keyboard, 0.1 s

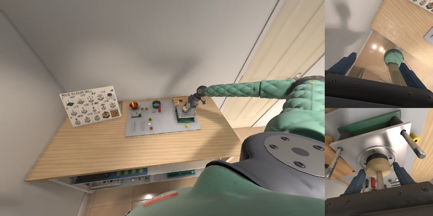R 217 688 686, -47 88 -3, 6 0 -100, 70. L -732 178 148, 0 100 0, 90 0 44, 110. Base. Head -26 45. Camera 812, 0 71 71, 100 0 0

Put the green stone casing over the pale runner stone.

R> r11
